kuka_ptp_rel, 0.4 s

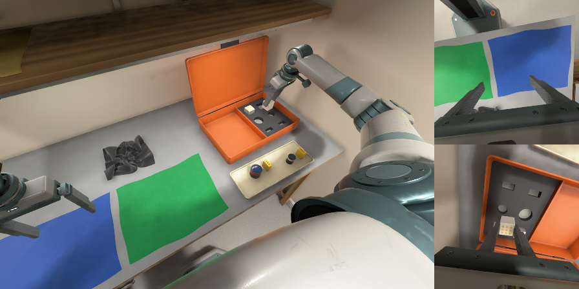R joints 37 62 -28 82 68 -83 -5, 628 -595 901, 26 5 -96, -18 98 1, 39. L joints 73 58 -78 134 81 -94 75, 439 268 959, 0 0 -100, 0 100 0, 128. Torso joints 755. Base. Head -28 52. Camera 121 -36 1473, 54 -29 -79, -47 -88 0

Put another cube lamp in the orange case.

R: PTP_REL {A1 6.42, A2 -6.04, A3 -2.00, A4 -11.57, A5 -4.60, A6 0.45, A7 -1.84}
R: GRIP(35.5)
L: PTP_REL {A1 0.02, A2 0.02, A3 0.01, A4 0.11, A5 0.00, A6 -0.02, A7 0.10}
